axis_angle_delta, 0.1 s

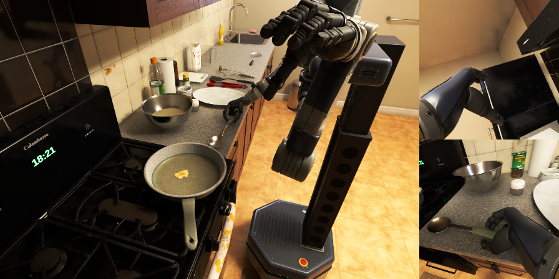R 425 -65 940, 8 71 -70, 99 -11 0, 32, tips 15 23 124, 23 70 125, 6 71 125, -10 40 66, -22 39 60. L 202 703 1485, 50 73 -47, -1 -54 -84, 96, tips 15 12 123, 21 -106 124, 4 -106 125, -13 -107 122, -28 -104 102. Camera 179 1027 1591, 26 -78 -57, -95 -31 -1

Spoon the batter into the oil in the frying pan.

right position: 0.0 0.0 0.0; gripper: 2.7; thumb: 0.0 0.5 0.0; index: 0.0 -0.4 0.0; middle: 0.0 -0.5 0.0; ring: 0.0 0.0 0.0; little: 0.0 0.0 0.0
left position: 0.0 0.0 0.0
